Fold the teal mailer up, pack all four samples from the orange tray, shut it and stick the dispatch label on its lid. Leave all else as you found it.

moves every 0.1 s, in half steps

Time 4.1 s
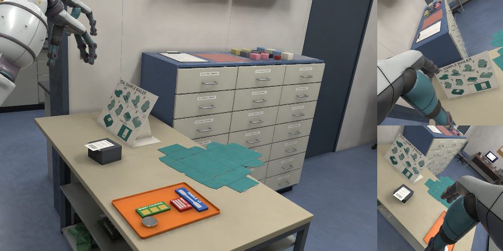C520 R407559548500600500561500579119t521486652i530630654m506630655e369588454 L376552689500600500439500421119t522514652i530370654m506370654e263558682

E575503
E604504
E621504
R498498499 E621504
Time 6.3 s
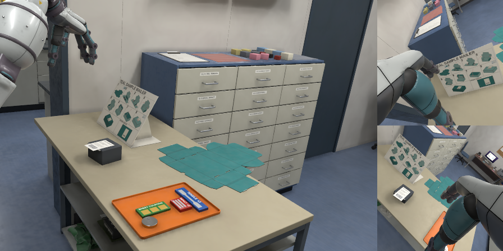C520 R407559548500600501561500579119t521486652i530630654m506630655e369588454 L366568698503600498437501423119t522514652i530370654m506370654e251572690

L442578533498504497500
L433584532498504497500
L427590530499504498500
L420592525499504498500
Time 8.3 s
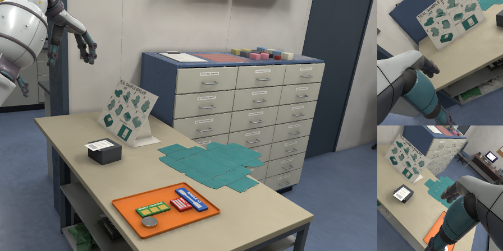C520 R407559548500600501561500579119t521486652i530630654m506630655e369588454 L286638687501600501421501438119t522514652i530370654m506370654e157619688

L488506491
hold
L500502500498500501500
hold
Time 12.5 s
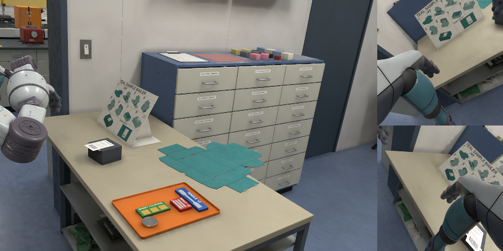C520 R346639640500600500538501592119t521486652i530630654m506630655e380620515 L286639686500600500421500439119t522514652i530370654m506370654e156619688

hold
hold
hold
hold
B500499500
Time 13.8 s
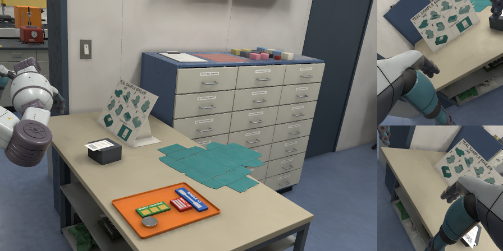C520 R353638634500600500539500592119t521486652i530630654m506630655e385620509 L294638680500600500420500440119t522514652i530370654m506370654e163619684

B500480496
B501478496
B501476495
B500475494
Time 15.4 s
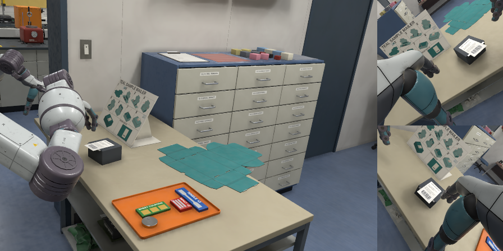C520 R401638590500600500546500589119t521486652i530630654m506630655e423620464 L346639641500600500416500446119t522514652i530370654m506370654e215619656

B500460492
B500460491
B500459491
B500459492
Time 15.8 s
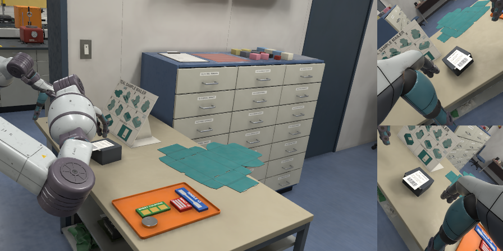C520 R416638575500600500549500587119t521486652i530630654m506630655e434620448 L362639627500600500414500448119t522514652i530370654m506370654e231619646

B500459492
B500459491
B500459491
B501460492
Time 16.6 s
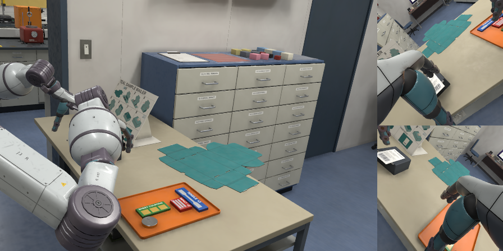C520 R444638544500600500553500585119t521486652i530630654m506630655e456620417 L393638599500600500412500453119t522514652i530370654m506370654e263619624

B500463492
B500464492
B500465493
B500466493
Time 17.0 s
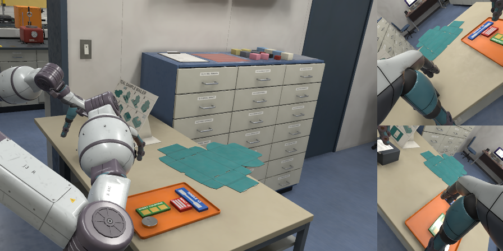C520 R456638530500600500555500584119t521486652i530630654m506630655e465620402 L406638586500600500411500455119t522514652i530370654m506370654e278619614

B500468493
B501470493
B501471494
B500472495
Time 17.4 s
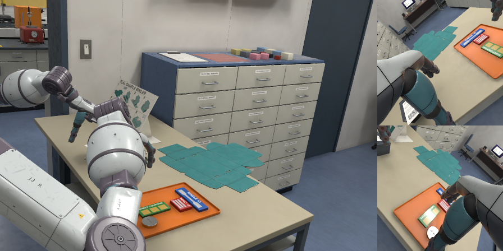C520 R467638518500600500556500583119t521486652i530630654m506630655e473620389 L418638575500600500410500456119t522514652i530370654m506370654e290619605

B500474495
B500476495
B500477495
B500479496
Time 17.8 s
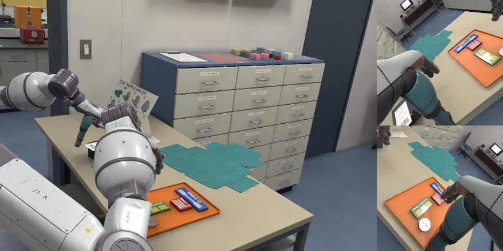C520 R474638508500600500558500582119t521486652i530630654m506630655e479620379 L426638565500600500409500458119t522514652i530370654m506370654e299619597

B500482496
B500484496
B500485497
B500487498
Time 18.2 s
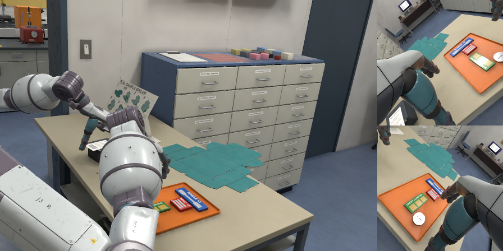C520 R479638501500600500558500581119t521486652i530630654m506630655e483620372 L432638559500600500409500459119t522514652i530370654m506370654e305619592

B500490498
B500492498
B500494498
B501496499
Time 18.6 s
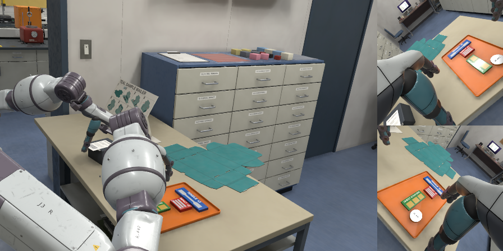C520 R481638498500600500559500581119t521486652i530630654m506630655e485620368 L434638557500600500409500459119t522514652i530370654m506370654e308619589

hold
hold
B499499501
B499497502
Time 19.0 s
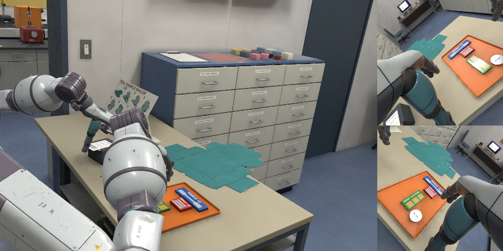C520 R482638498500600500559500581119t521486652i530630654m506630655e486620368 L434639557500600500409500459119t522514652i530370654m506370654e309619589

B500496502
B500495503
B500494503
B499493504
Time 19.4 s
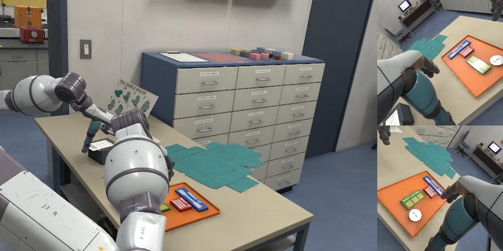C520 R483638497500600500558500581119t521486652i530630654m506630655e487620367 L435639555500600500409500458119t522514652i530370654m506370654e309619587

B499492505
B499491506
B500490506
B500489506
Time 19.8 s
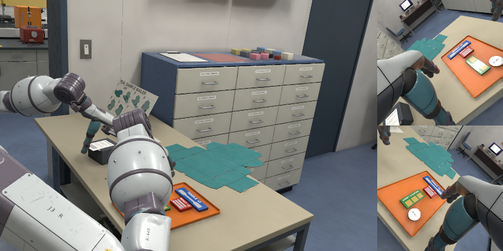C520 R484638496500600500557500582119t521486652i530630654m506630655e491620366 L435638553500600500410500457119t522514652i530370654m506370654e308619583

B499488507
B499488508
B499487508
B499485509
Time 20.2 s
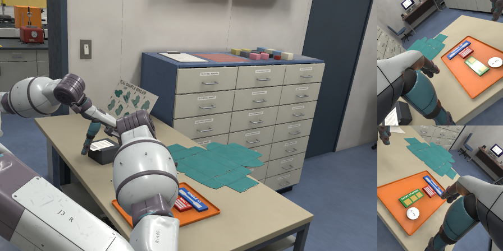C520 R485638495500600500555500584119t521486652i530630654m506630655e495620365 L435638551500600500411500455119t522514652i530370654m506370654e308619578

B499484510
B499483510
B499482510
B499481511
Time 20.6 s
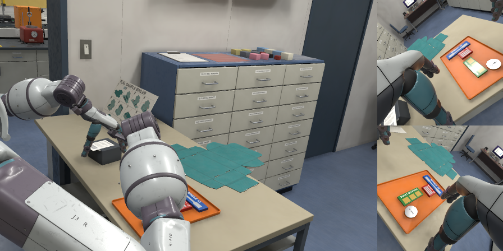C520 R488638493500600500552500585119t521486652i530630654m506630655e502620364 L437638548500600500412500452119t522514652i530370654m506370654e308619571

B499480512
B498479513
B498478513
B499477514
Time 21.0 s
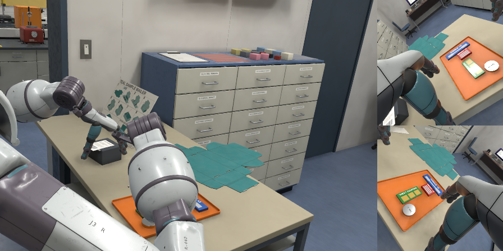C520 R491638491500600500549500587119t521486652i530630654m506630655e510620362 L437638543500600500414500449119t522514652i530370654m506370654e309619562

B499476514
B498476515
B498475515
B499474516
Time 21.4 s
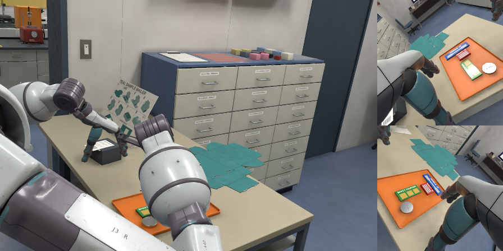C520 R495638489500600500545500589119t521486652i530630654m506630655e519620361 L439638539500600500417500445119t522514652i530370654m506370654e309619551

B499473516
B498472517
B498471517
B498471517
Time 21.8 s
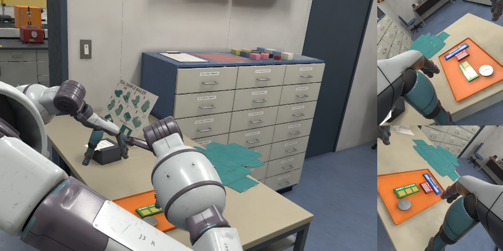C520 R500638486500600500540500592119t521486652i530630654m506630655e530620360 L441638533500600500420500441119t522514652i530370654m506370654e311619540

B498470518
B498469519
B499468519
B499468519
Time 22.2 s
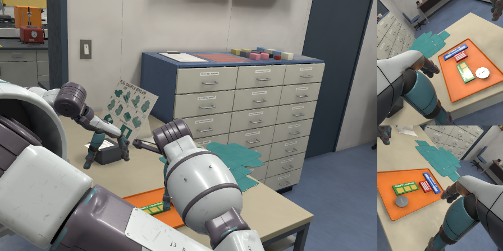C520 R505638484500600500535500594119t521486652i530630654m506630655e542620360 L443638528500600500423500436119t522514652i530370654m506370654e313619527

B498467520
B498466520
B498466521
B498465521
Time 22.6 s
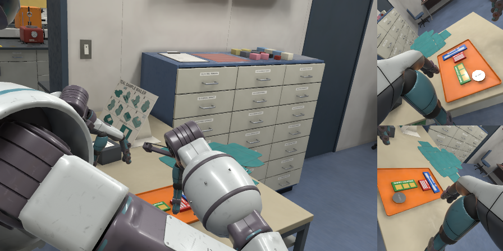C520 R510638482500600500529500596119t521486652i530630654m506630655e555620360 L446638521500600500427500431119t522514652i530370654m506370654e316619513

B498464521
B498464521
B498464522
B498463523
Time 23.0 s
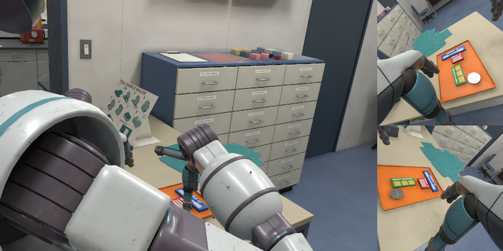C520 R516638480500600500523500597119t521486652i530630654m506630655e569620361 L450638515500600500432500427119t522514652i530370654m506370654e321619498

B498462523
B498462523
B498461523
B498461523
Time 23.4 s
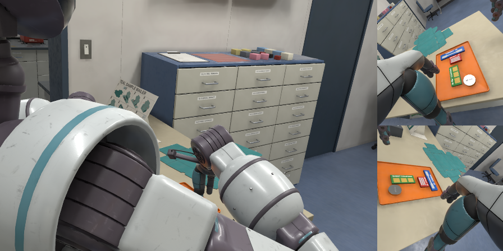C520 R523638478500600500516500599119t521486652i530630654m506630655e584620363 L455638509500600500437500422119t522514652i530370654m506370654e327619483

B498461523
B498460524
B498460524
B498460524
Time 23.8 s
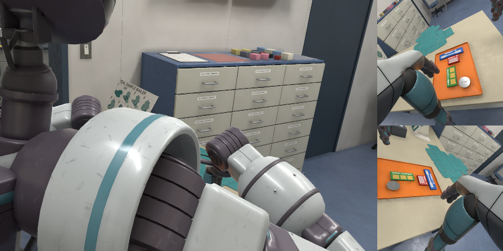C520 R530638477500600500509500600119t521486652i530630654m506630655e599620367 L460638503500600500443500418119t522514652i530370654m506370654e334619468

B498459524
B498459525
B498459525
B498459525
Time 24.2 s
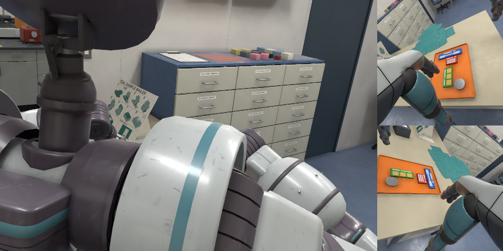C520 R537638476500600500501500600119t521486652i530630654m506630655e614620372 L465638497500600500449500414119t522514652i530370654m506370654e342619452

B498458525
B498458525
B498458525
B497458525
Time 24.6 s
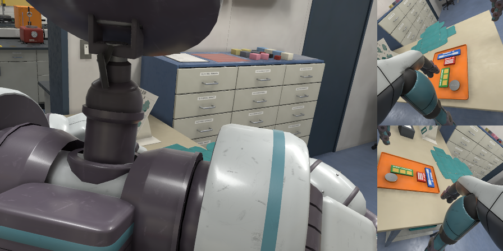C520 R545638476500600500494500600119t521486652i530630654m506630655e629620377 L471638491500600500456500410119t522514652i530370654m506370654e352619438

B497458525
B498458526
B498458526
B498458525
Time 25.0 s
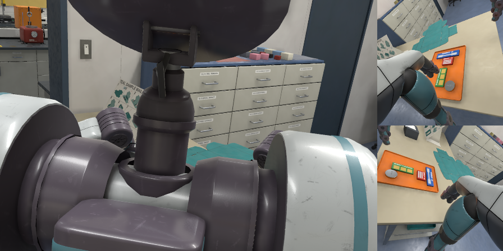C520 R552638476500600500486500599119t521486652i530630654m506630655e644620384 L478638485500600500463500407119t522514652i530370654m506370654e363619423

B498458525
B498458525
B498458525
B498458525
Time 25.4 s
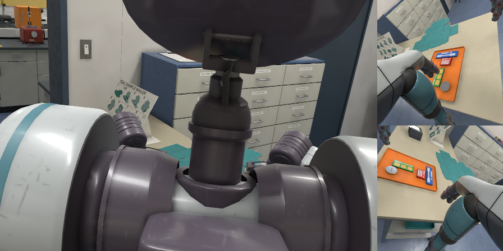C520 R560638477500600500479500598119t521486652i530630654m506630655e658620393 L485638481500600500470500405119t522514652i530370654m506370654e375619410

B498458525
B498458525
B498458525
B498459525
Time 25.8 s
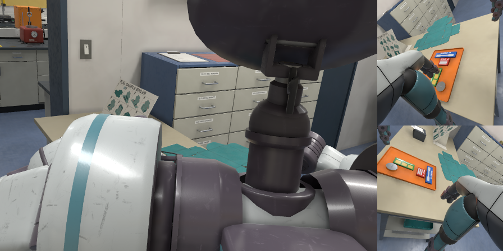C520 R567638479500600500471500596119t521486652i530630654m506630655e672620402 L492638477500600500477500403119t522514652i530370654m506370654e388619398

B498459525
B498459524
B497460524
B497460524
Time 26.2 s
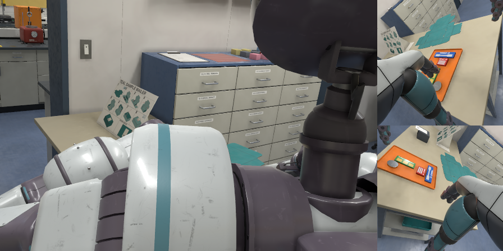C520 R574638481500600500464500593119t521486652i530630654m506630655e684620412 L500638473500600500484500401119t522514652i530370654m506370654e402619387

B498460524
B498461524
B498461523
B498461523
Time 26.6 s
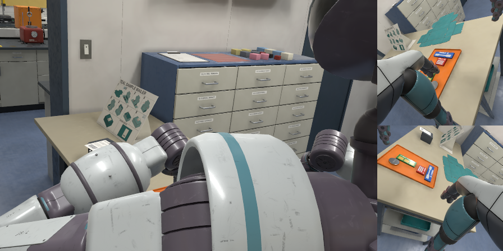C520 R581638483500600500458500591119t521486652i530630654m506630655e695620422 L507638470500600500491500400119t522514652i530370654m506370654e416619377

B498462523
B498463523
B498463522
B498463522
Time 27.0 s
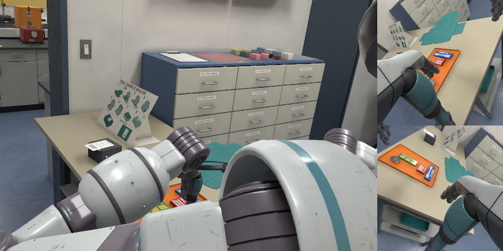C520 R587638486500600500452500588119t521486652i530630654m506630655e705620433 L514638468500600500498500400119t522514652i530370654m506370654e429619369

B498464521
B498465521
B498465521
B498466521
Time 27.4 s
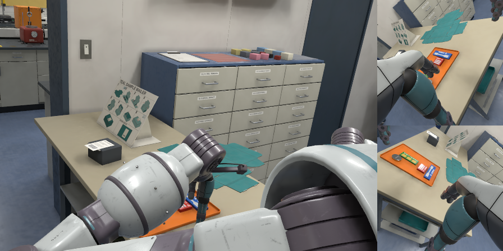C520 R593638489500600500446500584119t521486652i530630654m506630655e714620443 L521638466500600500505500400119t522514652i530370654m506370654e443619362

B498467520
B499467519
B499467519
B498468519
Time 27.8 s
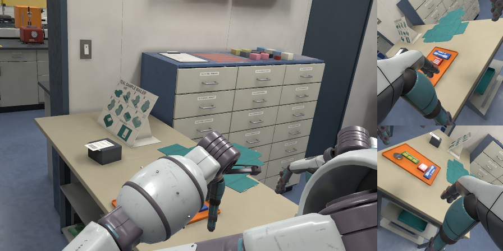C520 R598638492500600500441500581119t521486652i530630654m506630655e722620454 L528638465500600500510500401119t522514652i530370654m506370654e456619356

B498470519
B498470518
B498471518
B498472517
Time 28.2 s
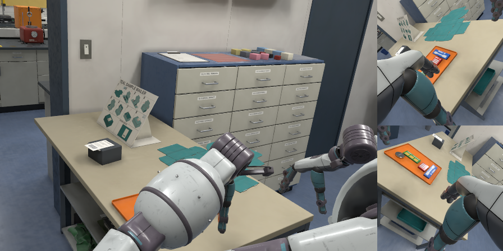C520 R602638495500600500437500578119t521486652i530630654m506630655e728620464 L533638464500600500516500401119t522514652i530370654m506370654e468619352

B499472516
B499473516
B498474516
B498475515
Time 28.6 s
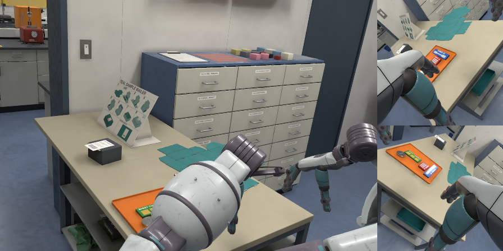C520 R606639498500600500433500575119t521486652i530630654m506630655e733620473 L539639464500600500521500402119t522514652i530370654m506370654e479619348

B499476514
B499477514
B499477514
B498478513
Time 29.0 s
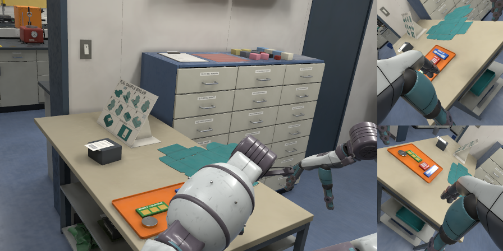C520 R609638500500600500430500572119t521486652i530630654m506630655e737620481 L543639464500600500525500403119t522514652i530370654m506370654e489619346

B498479512
B499480512
B499481512
B499483511
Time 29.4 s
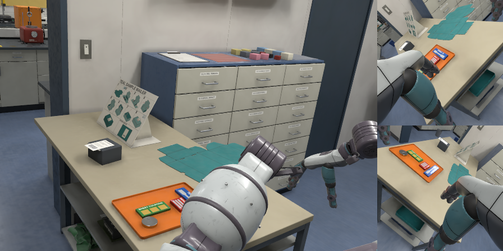C520 R612638503500600500428500569119t521486652i530630654m506630655e741620488 L547638464500600500528500404119t522514652i530370654m506370654e497619344

B499484510
B499484509
B499485509
B499486508
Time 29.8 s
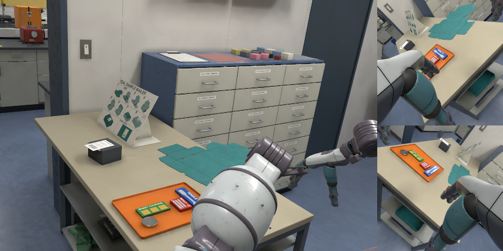C520 R614638505500600500426500567119t521486652i530630654m506630655e743620494 L550638464500600500531500405119t522514652i530370654m506370654e504619342

B499487508
B499488507
B499489506
B499490506
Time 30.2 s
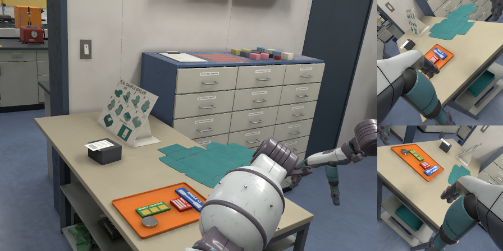C520 R615638506500600500425500566119t521486652i530630654m506630655e745620498 L553638464500600500533500405119t522514652i530370654m506370654e509619342

B500492505
B500493505
B500493504
B499494503
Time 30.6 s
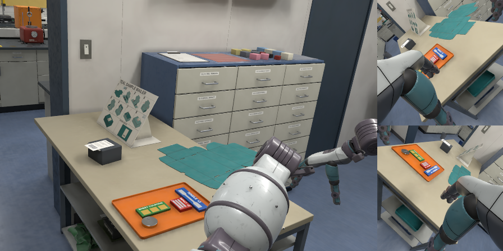C520 R616638507500600500424500565119t521486652i530630654m506630655e746620501 L554639464500600500534500406119t522514652i530370654m506370654e512619341

B499496502
B500497502
B500498502
hold
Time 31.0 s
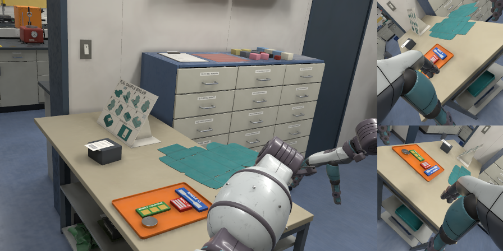C520 R616638507500600500423500564119t521486652i530630654m506630655e746620502 L555638464500600500535500406119t522514652i530370654m506370654e514619341

hold
hold
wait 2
B500499501
B500498501
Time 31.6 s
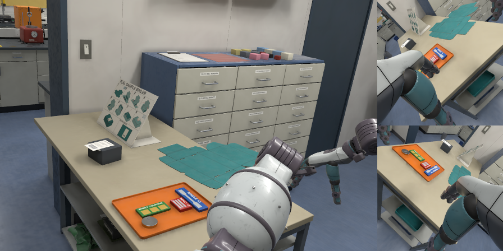C520 R616638507500600500423500564119t521486652i530630654m506630655e746620502 L555638464500600500535500406119t522514652i530370654m506370654e514619341

B500497502
B501496503
B501494503
B501493504
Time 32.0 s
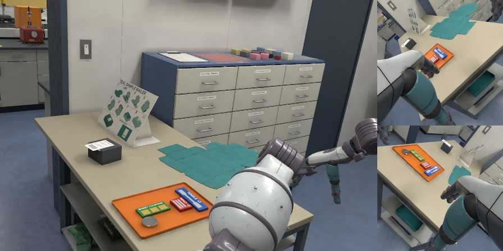C520 R616638508500600500423500564119t521486652i530630654m506630655e747620504 L555638464500600500535500406119t522514652i530370654m506370654e515619341

B501492505
B501492505
B501491506
B501489507
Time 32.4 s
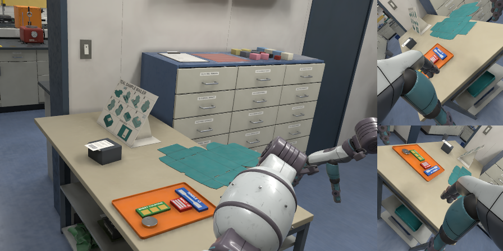C520 R617638510500600500422500562119t521486652i530630654m506630655e747620508 L557638465500600500537500407119t522514652i530370654m506370654e518619341

B501488507
B501487507
B501486508
B502485509
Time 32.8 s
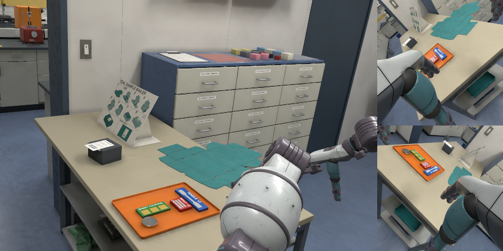C520 R618638512500600500420500561119t521486652i530630654m506630655e748620513 L559638466500600500539500408119t522514652i530370654m506370654e523619341

B502484510
B502483511
B502482511
B502481511
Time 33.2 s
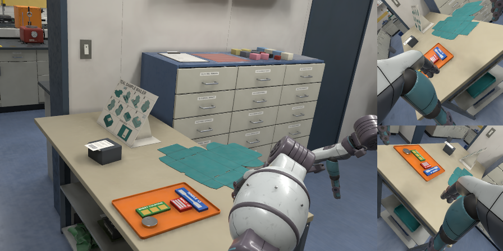C520 R619638515500600500419500558119t521486652i530630654m506630655e749620521 L561638468500600500542500409119t522514652i530370654m506370654e530619342

B502480512
B502479513
B503478514
B503478514
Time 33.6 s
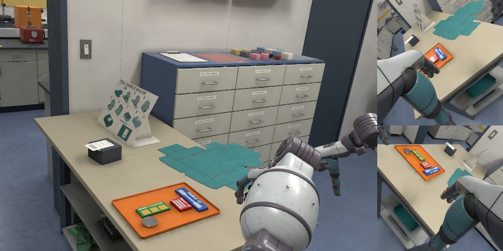C520 R620638519500600500416500555119t521486652i530630654m506630655e750620530 L564638470500600500545500411119t522514652i530370654m506370654e538619342

B503477514
B503475515
B503474516
B503474516
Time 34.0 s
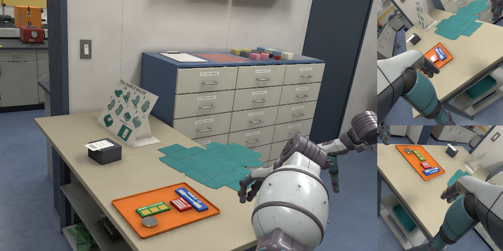C520 R621638524500600500414500551119t521486652i530630654m506630655e750620541 L567638472500600500549500413119t522514652i530370654m506370654e547619344

B503473516
B503472517
B503471518
B504471518
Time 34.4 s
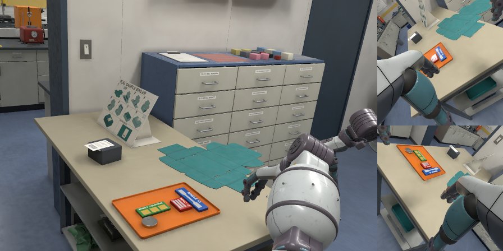C520 R622638530500600500412500547119t521486652i530630654m506630655e751620553 L571638475500600500554500416119t522514652i530370654m506370654e557619346

B504470519
B504469519
B504468520
B504467520
